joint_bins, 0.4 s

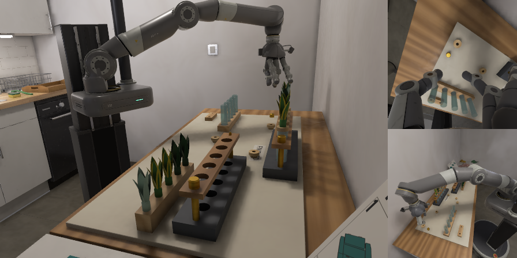R joints -65 59 -2 40 -31 99 67, 394 663 186, 4 -3 -100, 84 -55 5, 45, tips 0 -35 175, 30 125 157, 0 33 178, -30 125 157. Torso joints 811. Camera 1143 -422 380, -74 60 -30, 64 77 -5

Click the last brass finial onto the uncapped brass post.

127 148 131 130 138 99 141 75 128 128 128 128 128 128 128 128 128 128 128 128 128
